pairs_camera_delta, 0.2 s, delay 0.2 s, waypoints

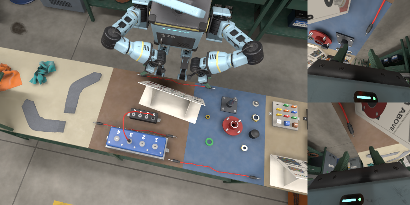R -70 -228 1450, -53 21 82, -22 90 -37, 62. L 367 -136 1405, 55 41 72, 13 -90 41, 62. Base. Camera 1410, -1 -36 -93

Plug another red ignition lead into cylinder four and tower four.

R: position x=-6 y=+1 z=+40 rotation rx=+2.0 ry=-6.2 rz=+1.3 | L: position x=+16 y=-3 z=+42 rotation rx=+1.6 ry=+6.8 rz=+0.1 | base forward=+0 left=+0 turn_left=+0.0
